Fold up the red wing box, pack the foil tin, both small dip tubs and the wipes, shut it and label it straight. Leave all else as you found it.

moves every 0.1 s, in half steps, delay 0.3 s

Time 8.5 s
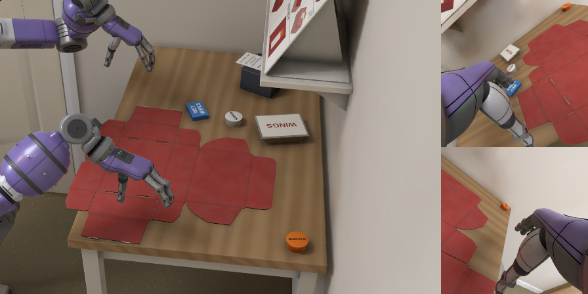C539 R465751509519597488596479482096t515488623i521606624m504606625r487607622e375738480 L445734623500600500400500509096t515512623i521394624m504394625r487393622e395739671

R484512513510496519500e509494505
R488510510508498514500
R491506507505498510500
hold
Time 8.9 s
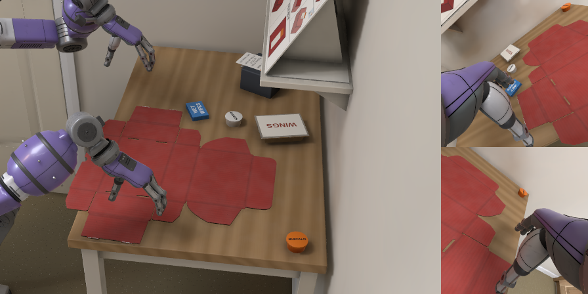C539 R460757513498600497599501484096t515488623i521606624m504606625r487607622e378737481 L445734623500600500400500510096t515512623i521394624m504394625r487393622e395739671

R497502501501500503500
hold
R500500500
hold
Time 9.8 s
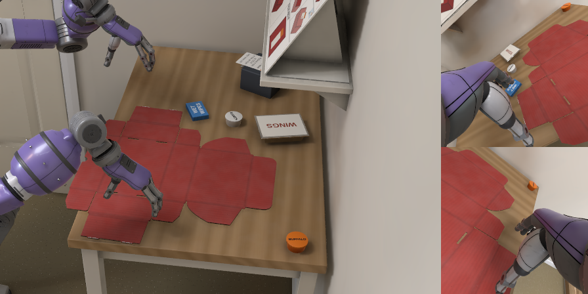C539 R458759515490599502598510486096t515488623i521605624m504606625r487606622e379737482 L445734622500600500400500510096t515512623i521395624m504394625r487393622e395739671

R500538500t500503500i500497500r500497500 L566568495500504506500t500497500i500503500r500503500
R500532500t500509501i500495501 L566570495500502506500t500491501i500505501
R500518500t500492498i500503499 L562568495502502505500t500508498i500497499m500501500
Rt500500499i500499500m500498500 L560566495502504505500t500500499i500501500m500502500
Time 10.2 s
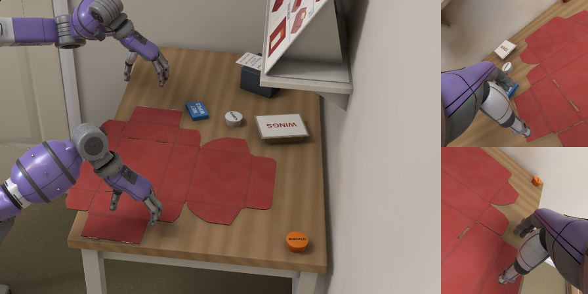C539 R458768515490599501599511487076t515504626i521593626m504597625r488597622e377740482 L457747622495600501401495512075t515496626i521407626m504404625r488404622e394738673

Rt501514500i500491500m500494500 L548564497t501486500i500509500m500506500
Rt500501500i500500499m500499500 L530558499500500500500t500499500i500500499m500501500
Rt500493499i500504499m500502500 L516552497500500500500t500507499i500496499m500497500
L505540498m500496500
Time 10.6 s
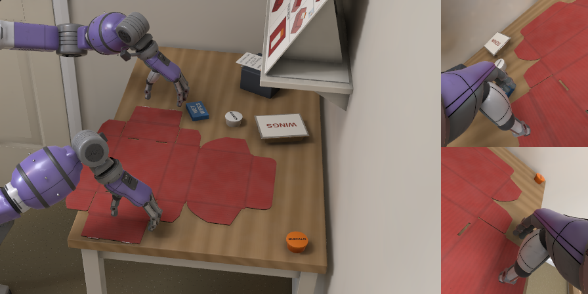C539 R458772515490599501599510487075t515503625i521593626m504593625r488595622e376742482 L470761621490599501401490514074t515497625i521407626m504407625r488405622e397741667

Rm500502500 L500524500
hold
hold
hold
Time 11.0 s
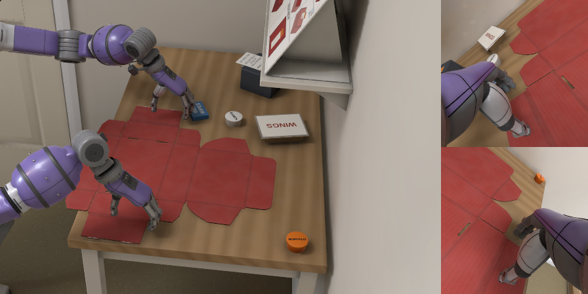C539 R458771515490599501599510487078t515501625i521594625m504594625r488595622e376742482 L473771621490599502402489514078t515499625i521406625m504406625r488405622e396746664

hold
R501502498 L501502498
R501504498 L499504497
R501508498 L499508497
R500510500 L500510500
R500512500 L500510500
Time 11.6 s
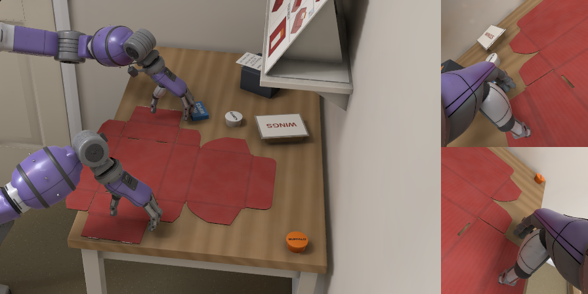C539 R458772515490599501599510487079t515500624i521594625m504594625r488595622e376742482 L473772621490599502401490514079t515500624i521406625m504406625r488405622e396746665

R500512500 L500510500
R500510500 L500510500
R500510500 L500512500
R500510500 L500512500
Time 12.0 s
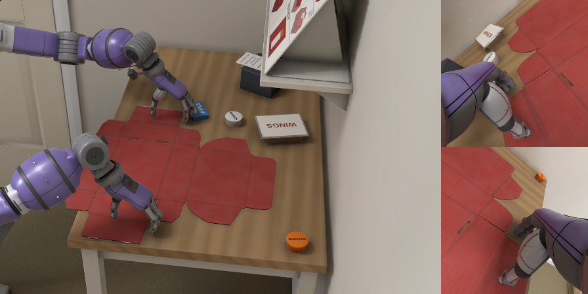C539 R458774515490599501599511487079t515500624i521594625m504594625r488595622e375743482 L473774620490599502401490514079t515500624i521406625m504406625r488405622e396747665

R500500500 L500500500
hold
hold
hold
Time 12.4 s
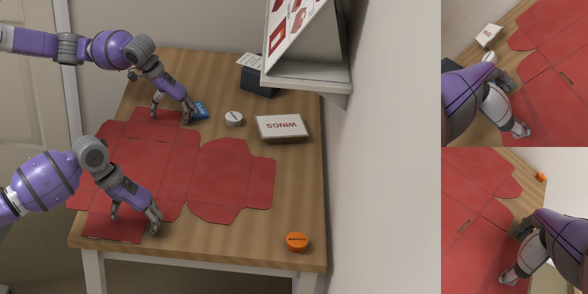C539 R458775515490600501599510486079t515500624i521594625m504594625r488595622e375744482 L473775620491600502401491514079t515500624i521406625m504406625r488405622e395748665

L500500500
hold
R498500499 L497500501
R493500502m500501500 L490500503
R484500503 L481500504
R477500504500498500500 L471500504499498502500
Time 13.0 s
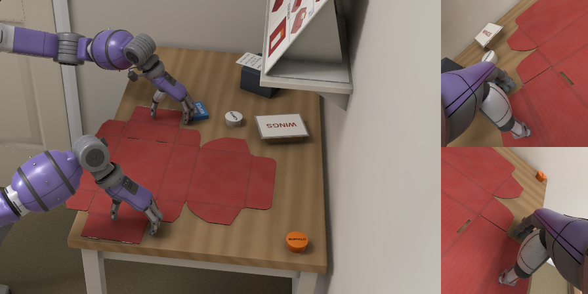C539 R458775515490599501599510487079t515500624i521594625m504594625r488595622e375744482 L473775620490599502401490514079t515500624i521406625m504405625r488405622e395748665

R473500505 L464500506
R469500503500496500500m500499500 L459500506500496500500
R466500504 L452500508
R466502504500496500500 L452500508500496500500
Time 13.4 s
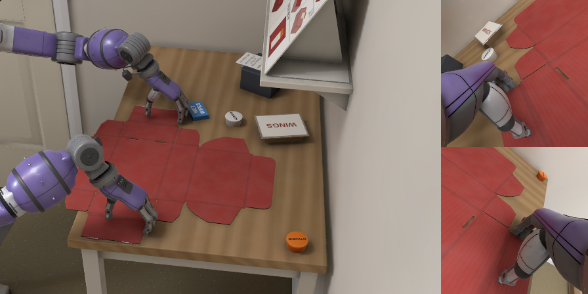C539 R454775516490599501599510487080t515500624i521594625m504595625r488595622e373744480 L468775621490599501401490513080t515500624i521406625m504405625r488405622e393749667

R466502506 L452500508
R464500506499498502500 L456500505499498502500
R464500506 L462502505
R469500503 L469502503m500501500
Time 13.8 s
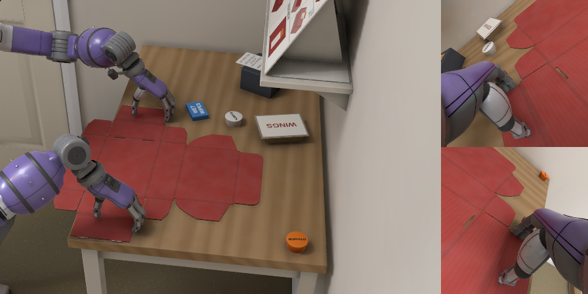C539 R447775517491600501599509490080t515500624i521595625m504595625r488595622e369745477 L458775623491600501401490510080t515500624i521405625m504405625r488405622e388751673

R476502502 L475502503
R489502502 L487502501
Ri500499500 Lm500502500
hold
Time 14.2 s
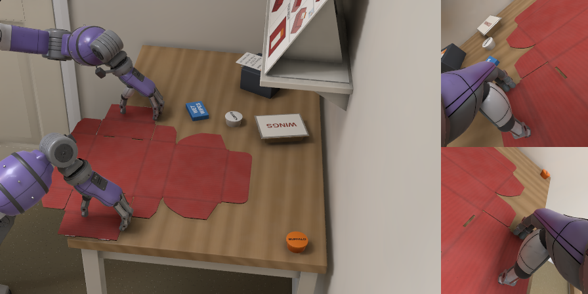C539 R440775518490600500599510490080t515500624i521595625m504595625r488595622e364745474 L450775623490600501401490510080t515500624i521405625m504404625r488405622e384752677

hold
R500496500i500499501 L500498500m500502501
R500484500e498496506 L500486500e498492493
R500468500e496490511 L500468500m500502500e496482488
R500454500501500498500e496482516 L500454500501500498500m500500499e497474486
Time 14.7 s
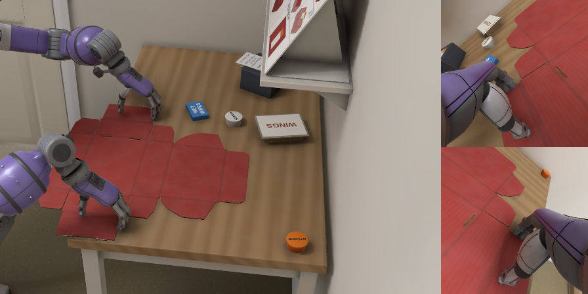C539 R439775518490599500599510490080t515500624i521595625m504594625r488595622e364745473 L449775624490600501401490510080t515500624i521406625m504405625r488405622e383752678

R500450500i500500499e501478515 L500450500m500499500e499472485
R501450498e501474513 L502448501e500468487
R501456498e500472511 L500456500e500468489
R500462500i500501500e500472511 L500462500e497470490
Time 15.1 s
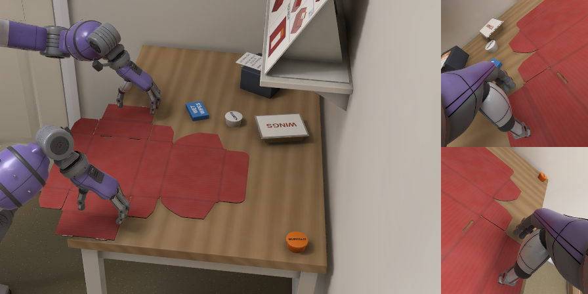C539 R439768518490600501599510491079t515500624i521594626m504594625r488595622e363743475 L449768624490600501401490510079t515500624i521406625m504407625r488405622e382749676

R500460500e500472511 L501460498e497468490
R500462500e498472510 L500462500e497466492
R502460501e500470511 L500460500e497466492
R499462502e500472511 L500462500e497470490
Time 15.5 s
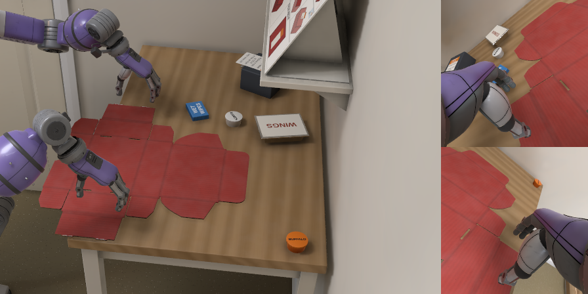C539 R439758518491600501599509491079t515500624i521594625m504594625r488595622e363737478 L449758624490600501401490510080t515500624i521406625m504406626r488405622e382742674

R500466500e500476513 L500466500e496472488
R500478500e495480513 L500478500e491476490
R500492500499500502500e496494511 Le493490491
Re499504508 L500502500499500502500
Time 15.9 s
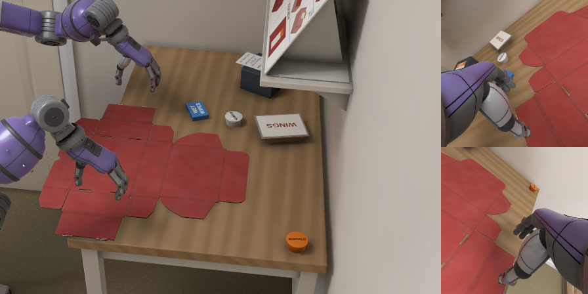C539 R439749518491600501599510491080t515500624i521594625m504594625r488595622e363730480 L449749624490600501401490510080t515500624i521406625m504406626r488405622e382734672

hold
R500498500
hold
R500498500502500501500 L499500497t500498500i500503500m500502500r500502500
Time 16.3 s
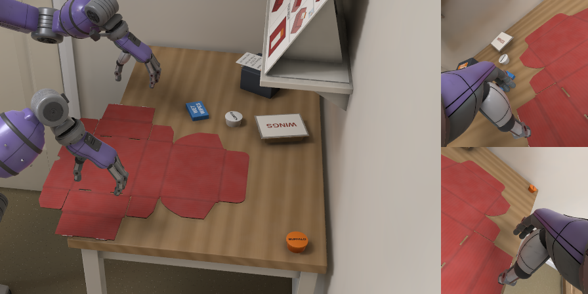C539 R439746518490599501599510491080t515500624i521594625m504594625r488595622e363729483 L449747624489599501401489510080t515500624i521406625m504406626r488405622e380732670

R507502498513504500500 L490510481501502498500t500495500i500506500m500507500r500505500
R517506496525510503500 L479524460500508494500m500510500r500505500
R519508494532514506500 L471534440499512491500t500495500i500506500m500505500r500505500
R521508495533514504500 L467540428497512490500t500495500i500505500m500503500r500505500
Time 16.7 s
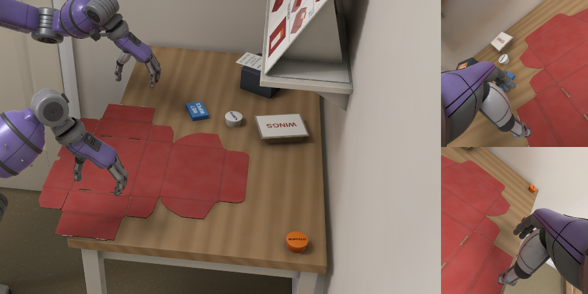C539 R439746518489599502599511490080t515500624i521594625m504594625r488595622e363729483 L449747623490599501401490510077t515499624i521408625m504407626r488406622e380732670

R522508493533514504500 L462544424497514490500t500499500i500501500r500504500
R520510493533514504500 L462544424497514490500t500492500i500504500m500504499r500503500
R519510494531514503500 L462546424497514490500t500499500i500501500m500501500
R519510496530514505500 L462544424498514489500t500495500i500504500m500501500
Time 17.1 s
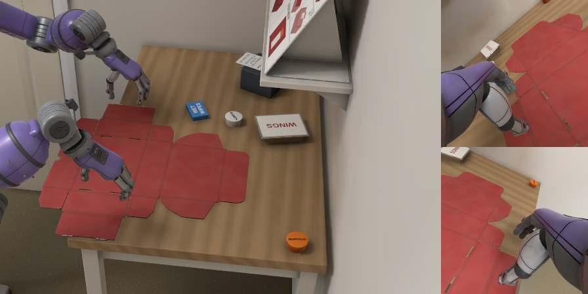C539 R443748518487596526597517484080t515500624i521594625m504594625r488595622e362731484 L442755609496600501402496518063t515493624i521415625m504415626r488413622e378738667

R519510496530514505500 L465542429498514489500t499501500i500499500m500499500
R519510494531514503500 L467540434497514490500
R519510494531514503500 L477534453498510495500t500502500
R519512496533514504500 L488530474499504497500
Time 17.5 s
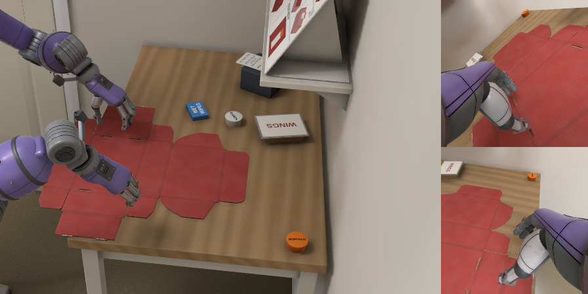C539 R448750517487586550594526479080t515500624i521594625m504594625r488595622e363733486 L434765592505600499404505529057t515489624i521417625m504416625r488415622e373745661

R520512497533514504500 L493528489500502496500
R519512496530514505500 L497522497498502493500
R518512498530514505500 L499514502
R519512496531514503500 L499506502499500497500
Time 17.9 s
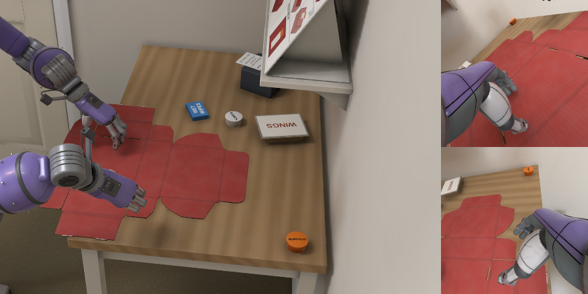C539 R452752517491570571591535477080t515500624i521594625m504594625r488595622e363735489 L430772583509600498407509535060t515490624i521416625m504416625r488415622e370750656

R519514496533514504500 L497502501499498487500
R518512498530514505500 L493502502497500473500t499500500
R520512499532514506500 L489504502497500467500e459514525
R520512499531514503500 L489504502496500464500e457514522
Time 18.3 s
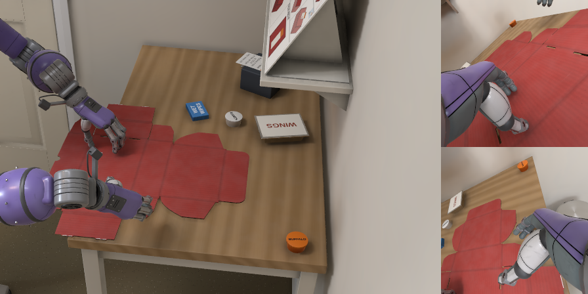C539 R456754517497551586587543477080t515500624i521594625m504594625r488595622e364737492 L430774583513599497407513535060t516491624i521416625m504416625r488415622e367752657

R520514499531514503500 L490506503496500464500e452514518
R518514498530514505500 L493506502497500469500e456514513
R517512500532514506500 L496504500499500480500
R518514504532514506500 L497504501499500491500
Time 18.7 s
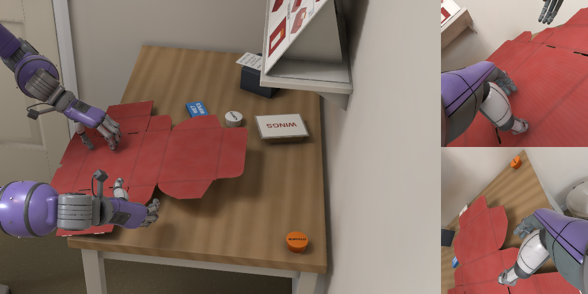C539 R461756517505528596583552480080t515500624i521594625m504594625r488595622e366739496 L429774583537593495413536534060t515491624i521416625m504416625r488415622e359754661

R520512516526512504500
R520510531522510504500
R520506550514506503500
R515504561
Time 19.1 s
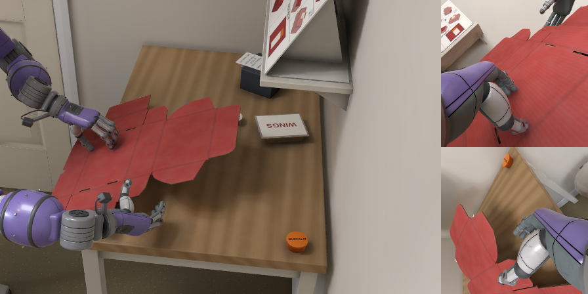C539 R465758518515505599579560485080t515500624i521594625m504594625r488595622e368740500 L428774583548588494418547534059t515490624i521416625m504416625r488415622e353756662

R513502567
R515500568 L504500501502500501500
R514502559 L506500500504498512500t500501500
R510502547 L506502500507498526500
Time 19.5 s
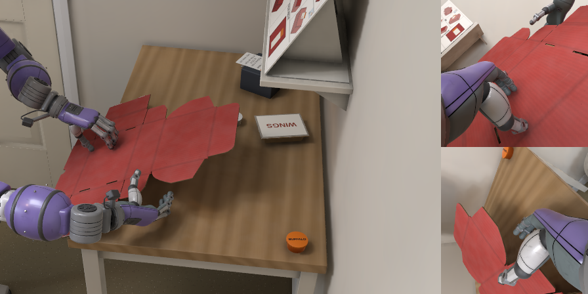C539 R469759530518497598577562488080t515500624i521594625m504594625r488595622e369743506 L428774583548588494418547534059t515490624i521416625m504416625r488415622e353757663

R506502528 L507502498509498533500
R503500510 L507500498508498535500
L510498497506500536500
L511500500504500536500
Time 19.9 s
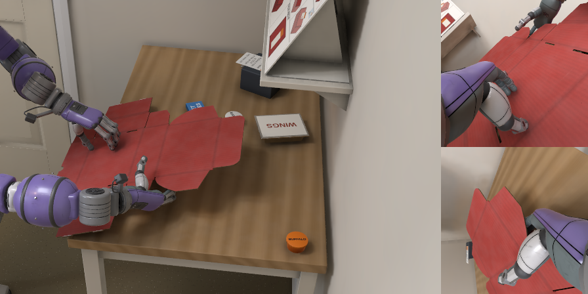C539 R471759541518497598577562487080t515500624i521594625m504594625r488595622e369745513 L429775584536593498413534534059t515490624i521416625m504416625r488415622e357756661

L511502500504500536500
L511506500504500534500e541480477
L506514500503500525500
L504524501503500516500m500498501
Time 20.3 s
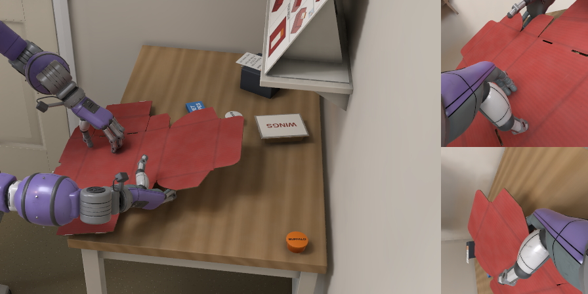C539 R472759542518497598577562488080t515500624i521595625m504594625r488595622e370745513 L430774583510600501407509535060t515491624i521416625m504416625r488415622e367753655

L499526502i501498501
Ri501498501
Ri502498501 Lm500497501
Ri502497501 Li501498501
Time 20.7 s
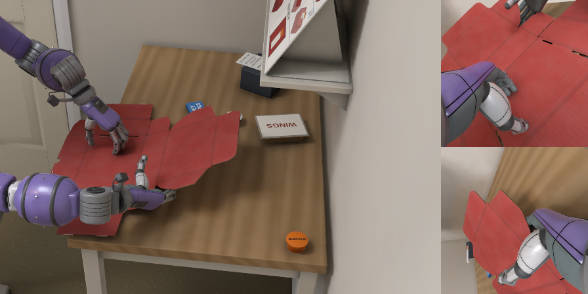C539 R471759542518497598577562488080t515500624i520596625m504594625r488595622e370745513 L431774583496600502407495535059t515491624i521417625m504417625r488415622e373750652

Li501497500m499497501
Ri501497500 Lm499496501
hold
hold
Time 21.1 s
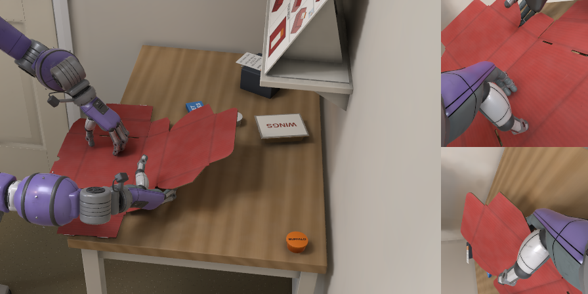C539 R471759542518497598577562488080t515500624i521595626m504594625r488595622e370745513 L431775583496600501406496535059t515491624i521417626m504417625r488415622e372750652

hold
R493492502492492488500t500502500m500498500r500498500
R482482502485484477500t500507500i500499500m500493500r500493500
R478478500482484474500t500512500m500488500r500488500 Li502497501
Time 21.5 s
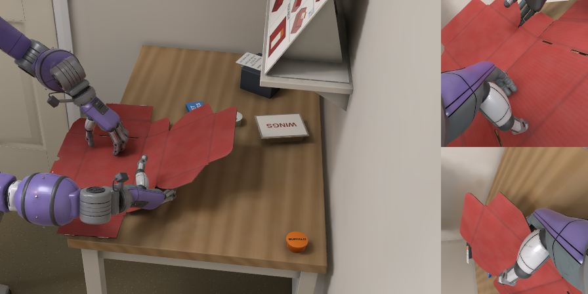C539 R471759542518497598577562488080t515500624i521594625m504594625r488595622e370745513 L431775583496600502406496535060t515491624i521416625m504416625r488415622e372750652

R477478500480484473500t500512500i500499500m500488500r500488500 Lm500496501
R475478499480486473500t500506500i500499500m500499500r500494500
R473478498480488473500t500505500i500494501m500500499r500502500
R470478499479490471500t501517498i500486501m500496499
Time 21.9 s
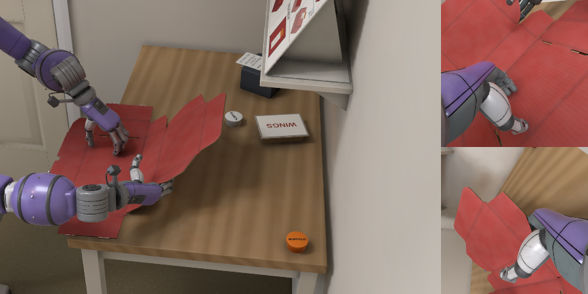C539 R467755542509505599587548490067t515509624i521594625m504587625r488585622e368746512 L431775583496600502406496535060t515491624i521416626m504416625r488415622e372750652

R466482500479492471500t502531493i500478499m500490498 L498516499
R461486500481494471500t502530492i500480499m500490499 Li501497500
R457490501483496470500t502526490i499477495m500484498r500499500
R454496502487498467500t498476506i500501500m500499502r500492500
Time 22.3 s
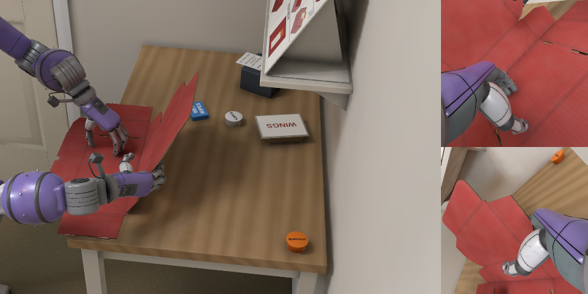C539 R461751542503520598596526492046t516523624i521585626m504583625r488585622e364748509 L431775583496600502406496535060t515491624i521416626m504415625r488415622e372750652

R454500502489498468500t497469508
R452504503491500467500i501510501m500506501 Li501496500
R451510505492500465500m500502500
R453514506494498466500t500497500 Li501496499
